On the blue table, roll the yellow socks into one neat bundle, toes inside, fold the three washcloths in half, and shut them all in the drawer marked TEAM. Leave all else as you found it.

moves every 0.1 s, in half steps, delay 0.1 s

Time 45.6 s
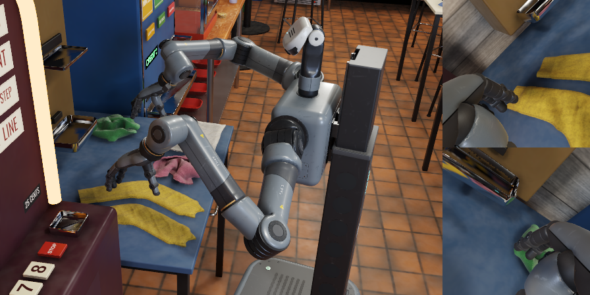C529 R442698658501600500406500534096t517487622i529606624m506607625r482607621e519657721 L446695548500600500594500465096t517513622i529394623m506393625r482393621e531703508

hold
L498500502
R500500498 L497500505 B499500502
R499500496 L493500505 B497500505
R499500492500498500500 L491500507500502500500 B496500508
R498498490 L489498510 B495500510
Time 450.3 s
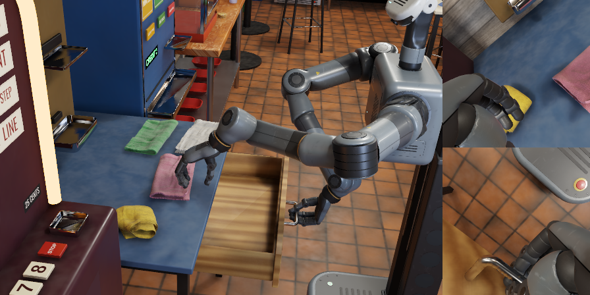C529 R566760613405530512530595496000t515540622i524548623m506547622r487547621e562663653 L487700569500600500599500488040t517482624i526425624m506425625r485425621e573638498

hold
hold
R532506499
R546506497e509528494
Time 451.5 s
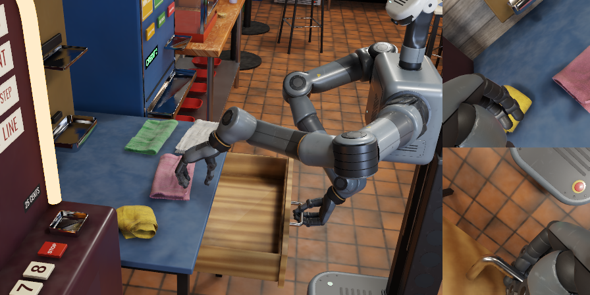C529 R569759613405529513529596497000t515541622i524548623m506548623r488546620e563664651 L487700569500600500599500488040t517482624i526425624m506425625r485425621e573638498

Rt500499500i500501500m500501500r500501500
Rt500499500i500501500m500502500r500501500
Rt500499500i500502500m500502500r500502500
Rt500499499i500503500m500503500r500502500
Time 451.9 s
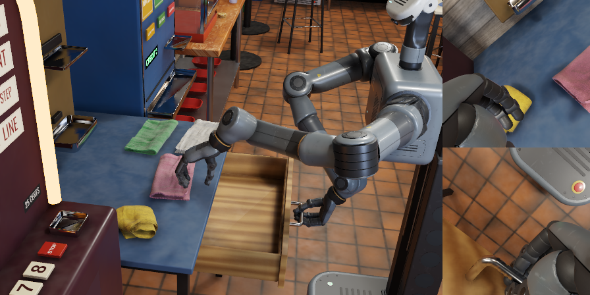C529 R569759613405529513529596497000t515538623i524550623m506549623r487548621e563664651 L487700569500600500599500488040t517482624i526425624m506425625r485425621e573638498

Rt500495500i501507501m500508501r499508500
Rt501487500i501514501m500512501r498520499
Rt502481500i502517501m500516501r498523499
Rt501488501i501513501m500514501r499514500
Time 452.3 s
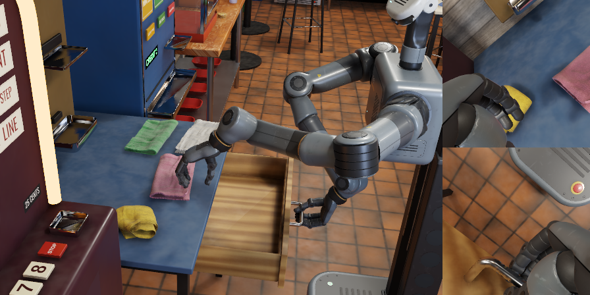C529 R570759613405529513529596497013t516530623i525560624m506558623r486561621e563664651 L487700569500600500599500488040t517482624i526425624m506425625r485425621e573638498

Rt501496501i501508501m500510501r499506500
hold
Rt500502500
hold
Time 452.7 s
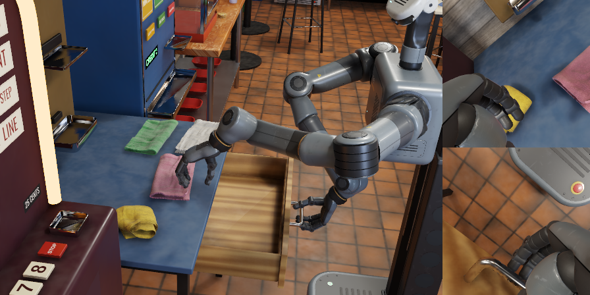C529 R570759613405529512529596497031t517523624i526571625m506571624r485571621e563664651 L487700569500600500599500488040t517482624i526425624m506425625r485425621e573638498

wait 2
R520496499499500496500 L498500500
R538490498498498490500 L496500501
R544482499497496484500 L494500501
R535474503499496480500 L490500502
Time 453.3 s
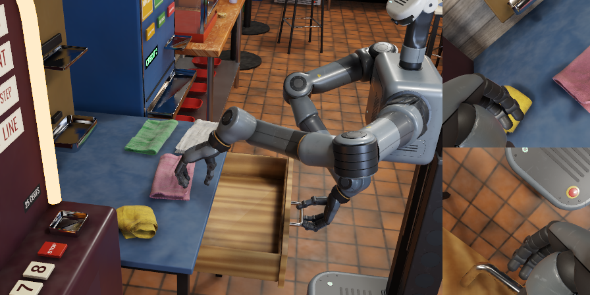C529 R575758612407534511534594496031t517523624i526571625m506571624r485571621e562664652 L487700569500600500599500488040t517482624i526425624m506425625r485425621e572638498

R519464507500492472500 L488500502
R506456511501488467500 L488498502
R500450514501488465500 L488498502
R498448514501486465500 L486500502
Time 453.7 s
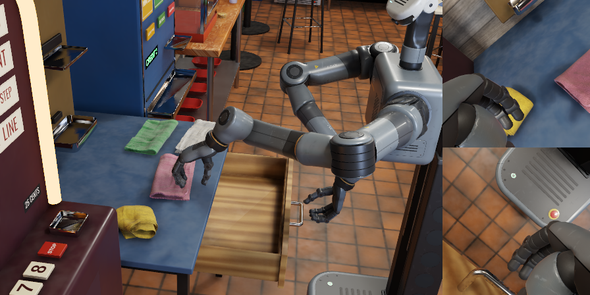C529 R579750614416553505553585499032t517523624i526571625m506571624r485571621e559653663 L484700570500600500599500488040t517482624i526425624m506425625r485425621e571639500

R494450515504480473500 L486500502
R492458515503476483500 L488500502
R496476511503484491500 L492500499
hold
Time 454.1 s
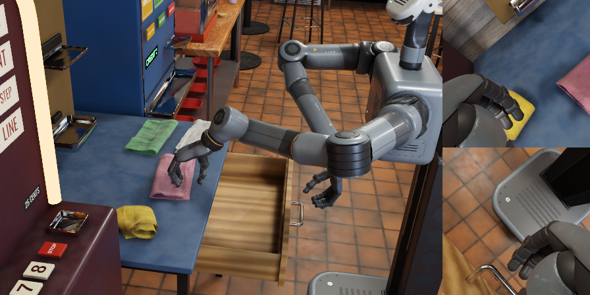C529 R579742616426567496567574508032t517523624i526571625m506571624r485571621e559643672 L481700570500600500599500488040t517482624i526425624m506425625r485425621e569640501

R500498500
Re499496494
hold
hold
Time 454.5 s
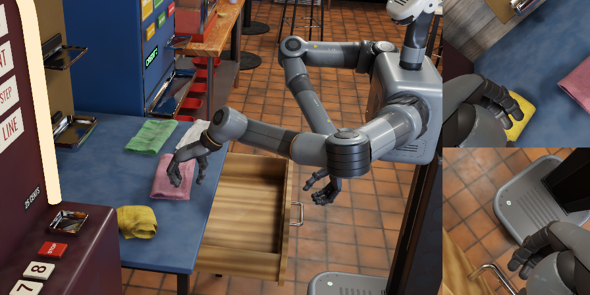C529 R579741617427568494567573510032t517523624i526571625m506571624r485571621e559641673 L481700570500600500599500488040t517482624i526425624m506425625r485425621e569640501

R490482512502484498500t500497500i500503500m500503500r500502500 L494500503
R477464524506468497500r500503500 L488500504500498500500
R466458530506464497500 L485502504
R461460533505464495500 L485502504
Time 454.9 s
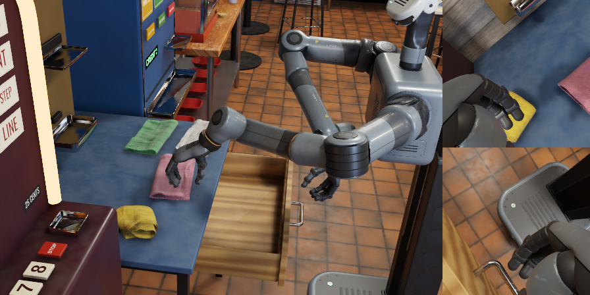C529 R576736620429569485566572522036t517520624i526573625m506573624r485573621e560632679 L479700570500600500599500489040t517482624i526425624m506425625r485425621e568640502

R456460531505462495500 L485504506
R454462530507462495500 L485502504
R454466530508464497500e532448546 L486502504500498500500
R456470527506464499500e533456539 L487504506
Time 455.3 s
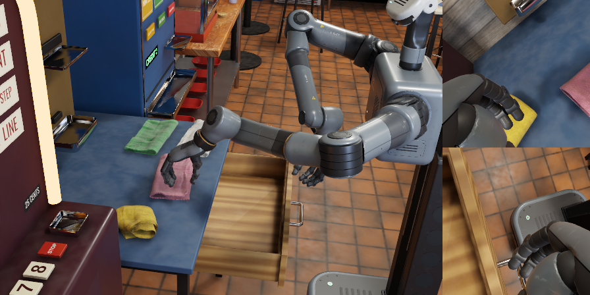C529 R567727626439573470560568542037t517520624i526574625m506574624r485574621e567619691 L476700571500600500599500489040t517482624i526425624m506425625r485425621e565642504

R457474525508462501500 L488504504
R459474525509462505500 L490502504
R459474525509464507500 L491502506
R459476525509464505500 L491502506
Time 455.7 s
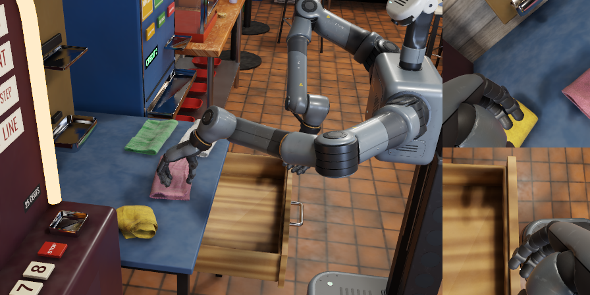C529 R558722631448574457544566560037t517520624i526574625m506574624r485574621e574613699 L474701573500600500599500490040t517482624i526425624m506425625r485425621e563643506

R457478525511464504500 L491502506
R455480523509462507500 L491502506500498500500
R455480521509462507500 L491504506
R455480521509464507500 L491504506
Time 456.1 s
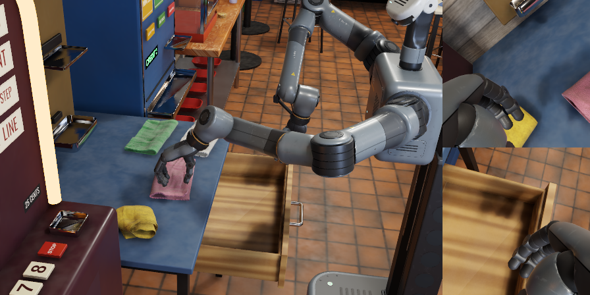C529 R549717636458575449523563574037t517520624i526574625m506574624r485574621e579610704 L471702574500600500600500491040t517482624i526425624m506425625r485425621e562644508

R455482521509464507500 L493502507
R453482520509464505500e516490512 L491502507
R452484518509464505500 L491502506
R450486516509464507500 L491504506500498502500
